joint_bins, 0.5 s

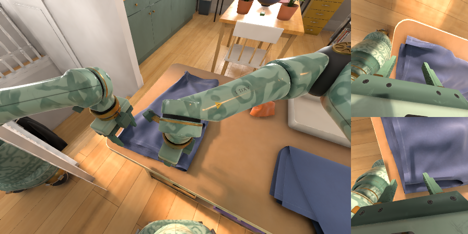R joints 103 14 -101 123 -133 94 16, 362 7 53, 12 9 -99, 92 -38 8, 69. L joints 85 48 -80 125 112 -107 -3, 425 165 57, 4 -9 -99, 92 -38 7, 69. Torso joints 237. Base. Head 0 53. Camera 185 0 462, 61 0 -80, 0 -100 0

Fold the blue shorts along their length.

120 126 120 123 119 122 130 160 117 129 126 127 114 134 123 160 128 128 128 128 128 128
